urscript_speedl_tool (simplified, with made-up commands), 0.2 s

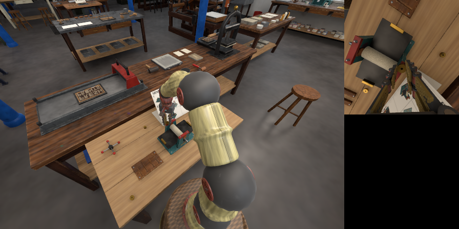R -31 752 593, 0 100 0, -95 0 31, 23. Base. Head -29 48. Camera 906, 0 75 66, 100 0 0

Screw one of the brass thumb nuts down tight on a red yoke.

speedl(in_tool([0.002, 0.000, 0.000, -0.02, -0.04, 2.00]), a=5)
rq_move(255)
set_base([0.000, 0.000, 0.00])
set_head([0.00, 0.00])
